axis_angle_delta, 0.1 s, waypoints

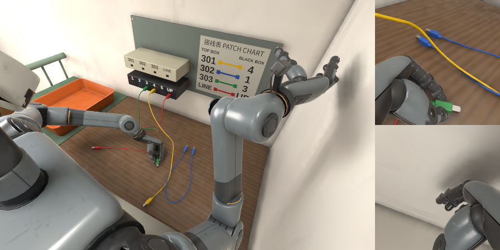R 565 -267 581, 89 37 26, 40 -91 -12, 96, tips 17 -13 122, 29 106 123, 6 107 125, -18 107 121. L 438 118 16, -38 -49 -79, -92 33 23, 0, tips 15 -34 124, 24 -56 125, 6 -44 68, -13 -41 60. Base. Camera 81 -277 733, 61 40 -68, 58 -81 5

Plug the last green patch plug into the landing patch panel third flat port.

right position: 0.1 0.1 0.0; rotation: 0.53 -0.53 0.66 0.4; thumb: 0.0 0.0 0.0
left position: -0.1 -0.1 0.0; rotation: -0.11 0.08 0.99 0.5; gripper: 0.0; thumb: 0.3 -1.6 -0.5; index: -0.1 1.6 -0.7; middle: 0.0 0.0 -0.4; ring: 0.0 -0.1 -0.2
base: 0.0 0.0 0.0
